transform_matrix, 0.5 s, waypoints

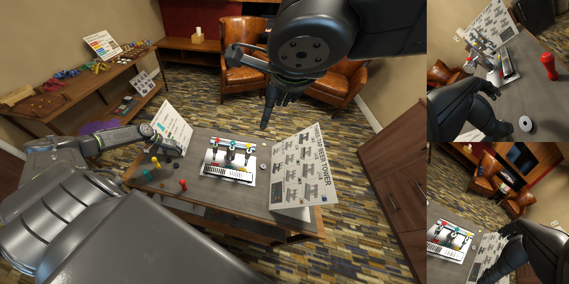R 408 57 569, 0 0 -100, 100 0 0, 81, tips 13 -10 103, 18 89 104, 3 90 105, -11 90 102, -24 88 86. L 396 448 134, 0 -1 -100, -61 80 -1, 53, tips 13 -7 104, 20 -72 105, 5 -72 105, -8 -34 55, -18 -33 50. Base. Camera 120 41 773, 56 31 -77, 49 -87 0
right matrix: 0.000 1.000 -0.002 0.408 1.000 0.000 -0.001 0.057 -0.001 -0.002 -1.000 0.569; gripper: 0.081; thumb: 0.013 -0.010 0.103; index: 0.018 0.089 0.104; middle: 0.003 0.090 0.105; ring: -0.011 0.090 0.102; little: -0.024 0.088 0.086
left matrix: -0.796 -0.606 0.000 0.396 -0.606 0.796 -0.008 0.448 0.005 -0.006 -1.000 0.134; gripper: 0.053; thumb: 0.013 -0.007 0.104; index: 0.020 -0.072 0.105; middle: 0.005 -0.072 0.105; ring: -0.008 -0.034 0.055; little: -0.018 -0.033 0.050
base: 0.000 0.000 0.000

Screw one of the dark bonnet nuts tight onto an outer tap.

right matrix: 0.000 1.000 -0.003 0.408 1.000 0.000 0.000 0.056 0.000 -0.003 -1.000 0.569
left matrix: -0.802 -0.597 -0.003 0.394 -0.597 0.802 0.000 0.455 0.002 0.002 -1.000 0.023; ring: -0.008 -0.034 0.054
